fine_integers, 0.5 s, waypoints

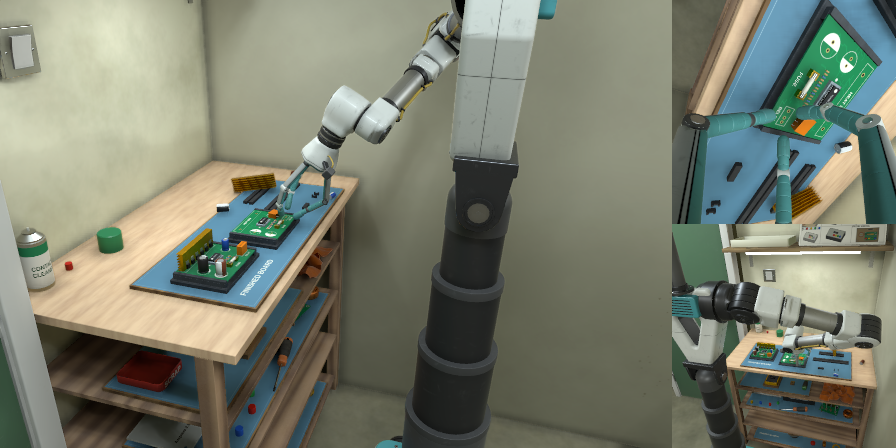R 428 -285 47, 45 1 -89, 89 1 45, 29, tips 0 -18 199, 19 11 200, -20 11 200. Base. Camera 17 829 567, 23 -88 -42, -96 -27 3
42768,-28520,4721,19463,19753,4753,2926,0,-1754,19850,1935,1116,19976,-2042,1101,19970,0,0,0

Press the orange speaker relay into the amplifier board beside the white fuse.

44544,-28436,6337,23732,22263,-631,3411,0,-2326,20004,2064,1203,19952,-2035,1213,19966,-6,5,-1
